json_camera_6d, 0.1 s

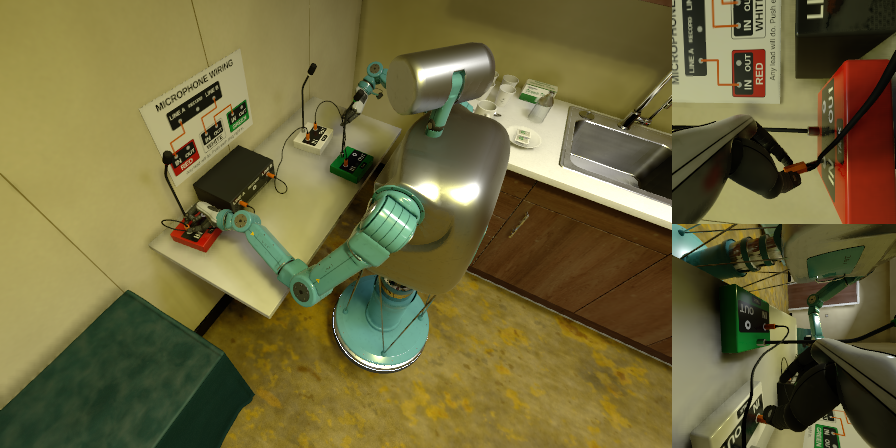R 31 -437 1375, -69 45 57, -6 74 -67, 23, tips 15 20 124, 15 73 126, 6 44 74. L -474 4 1053, -82 51 27, 50 86 -10, 4, tips 16 -32 124, 16 -57 125, 7 -45 63. Base. Camera 960, 6 -60 -80
{"right": {"position": [0.031, -0.437, 1.375], "rotation": [0.724, 0.493, 0.482, -0.062, 0.743, -0.667], "gripper": 0.023, "thumb": [0.015, 0.020, 0.124], "index": [0.015, 0.073, 0.126], "middle": [0.006, 0.044, 0.074]}, "left": {"position": [-0.474, 0.004, 1.053], "rotation": [0.280, -0.056, 0.958, 0.503, 0.859, -0.096], "gripper": 0.004, "thumb": [0.016, -0.032, 0.124], "index": [0.016, -0.057, 0.125], "middle": [0.007, -0.045, 0.063]}, "base": [0.000, 0.000, 0.000]}

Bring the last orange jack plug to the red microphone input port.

{"right": {"position": [0.031, -0.437, 1.375], "rotation": [0.724, 0.493, 0.482, -0.062, 0.743, -0.667], "gripper": 0.023, "thumb": [0.015, 0.019, 0.125], "index": [0.015, 0.074, 0.125], "middle": [0.006, 0.043, 0.074]}, "left": {"position": [-0.474, 0.007, 1.057], "rotation": [0.280, -0.057, 0.958, 0.503, 0.859, -0.096], "gripper": 0.000, "thumb": [0.016, -0.042, 0.121], "index": [0.018, -0.047, 0.122], "middle": [0.007, -0.045, 0.063]}, "base": [0.000, 0.000, 0.000]}
